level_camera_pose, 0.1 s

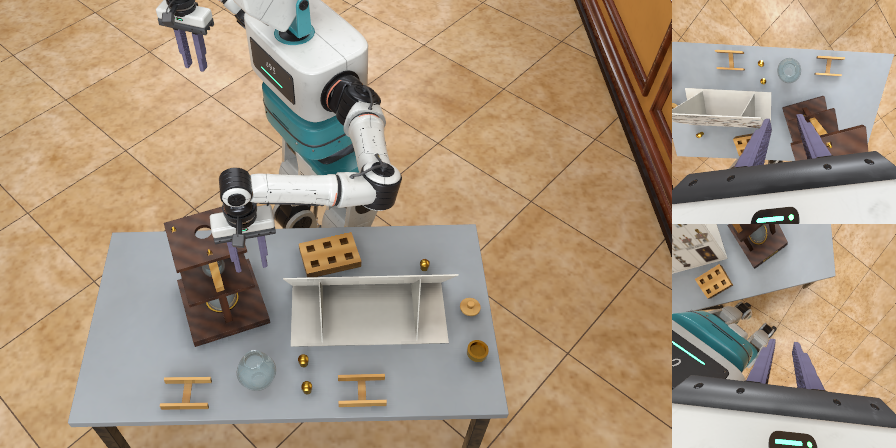R -388 1150 1434, 0 100 0, -94 0 35, 32. L -219 1279 894, 0 100 0, -98 0 -21, 48. Base. Camera 1655, -2 79 62, 100 2 0
R403787608500600500406500535032 L445820474500600500402500479048 B500500500

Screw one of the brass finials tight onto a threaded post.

L453827469500600500402500482048
